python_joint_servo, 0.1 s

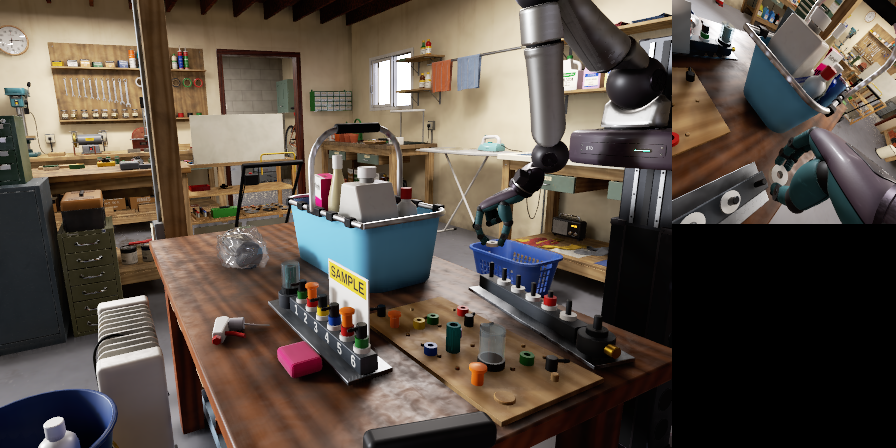R joints 7 58 -3 134 45 -43 17, 344 -134 137, 0 0 -100, 41 -91 0, 22, tips 14 26 125, 23 63 125, 6 63 125, -10 43 56, -22 41 51. Torso joints 845. Base. Camera 1166 652 435, -44 -87 -22, -89 45 -3
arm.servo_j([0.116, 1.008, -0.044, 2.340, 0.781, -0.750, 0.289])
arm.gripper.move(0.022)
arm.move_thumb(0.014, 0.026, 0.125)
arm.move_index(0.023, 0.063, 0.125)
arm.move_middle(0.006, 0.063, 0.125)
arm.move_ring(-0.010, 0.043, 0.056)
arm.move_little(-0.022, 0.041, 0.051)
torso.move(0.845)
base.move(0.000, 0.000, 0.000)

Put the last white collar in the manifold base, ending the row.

arm.servo_j([0.123, 1.045, -0.040, 2.324, 0.767, -0.767, 0.305])
arm.gripper.move(0.008)
arm.move_thumb(0.017, 0.041, 0.121)
arm.move_index(0.022, 0.055, 0.123)
arm.move_middle(0.006, 0.056, 0.122)
arm.move_ring(-0.010, 0.043, 0.055)
arm.move_little(-0.021, 0.041, 0.051)
